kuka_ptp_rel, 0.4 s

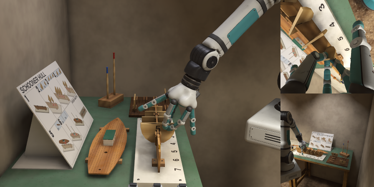R joints -54 3 130 -18 23 -58, 366 375 114, 34 26 -90, -61 79 0, 3, tips 0 -9 146, 99 -33 140, 6 8 146, -6 8 147, -100 -32 140. Torso joints 574. Base. Camera -173 1214 517, 59 -76 -28, -79 -62 1

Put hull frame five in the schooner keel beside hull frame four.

PTP_REL {A1 0.04, A2 2.05, A3 0.68, A4 -2.30, A5 -2.59, A6 2.44}
GRIP(1.3)
